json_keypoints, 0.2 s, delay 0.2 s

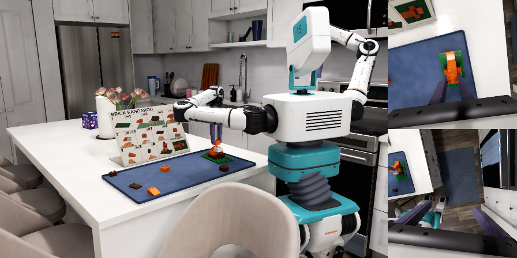R 356 -261 422, 0 0 -100, 0 -100 0, 128. L 456 221 102, -1 0 -100, 22 -97 0, 30. Base. Camera -1009 858 527, 92 -32 -22, -34 -94 -2
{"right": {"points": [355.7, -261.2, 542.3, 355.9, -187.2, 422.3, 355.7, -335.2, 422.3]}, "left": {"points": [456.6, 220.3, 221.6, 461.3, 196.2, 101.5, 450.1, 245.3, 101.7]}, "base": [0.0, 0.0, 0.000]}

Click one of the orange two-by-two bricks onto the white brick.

{"right": {"points": [355.3, -260.8, 542.5, 355.6, -186.8, 422.6, 355.3, -334.8, 422.5]}, "left": {"points": [457.0, 218.4, 219.5, 459.1, 208.6, 99.5, 454.6, 228.1, 99.5]}}
